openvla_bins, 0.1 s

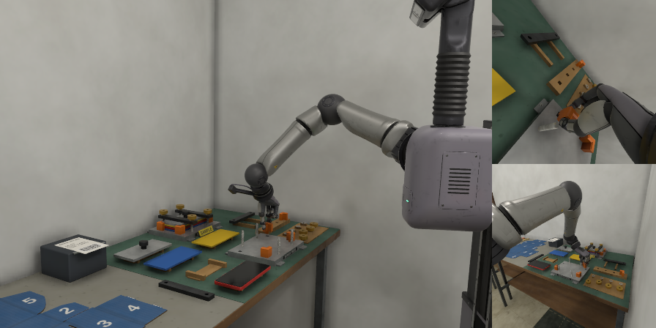R 65 194 1426, -2 99 16, 50 -13 86, 11, tips 13 22 104, 13 53 106, 6 38 53, -8 36 47. Base. Camera 1307, 2 -99 -15

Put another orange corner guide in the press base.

128 131 129 128 127 128 0 128 128 128 128 128 128 128 128 128 128 128 128 128 128 128
